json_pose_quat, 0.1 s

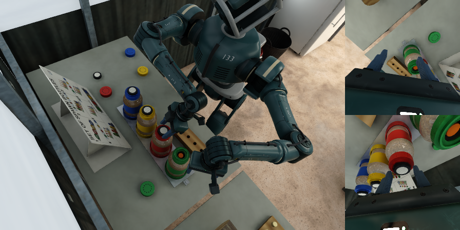R 458 55 195, 33 -28 -90, 63 78 -1, 54. L 508 276 241, 0 0 -100, 52 -86 0, 76. Base. Camera 809 298 996, -45 -28 -85, -68 72 12
{"right": {"position": [0.458, 0.055, 0.195], "rotation": [0.209, 0.324, 0.920, -0.077], "gripper": 0.054}, "left": {"position": [0.508, 0.276, 0.241], "rotation": [0.001, -0.963, -0.268, 0.002], "gripper": 0.076}, "base": [0.000, 0.000, 0.000]}

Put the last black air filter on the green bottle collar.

{"right": {"position": [0.458, 0.055, 0.210], "rotation": [0.196, 0.325, 0.922, -0.071]}}
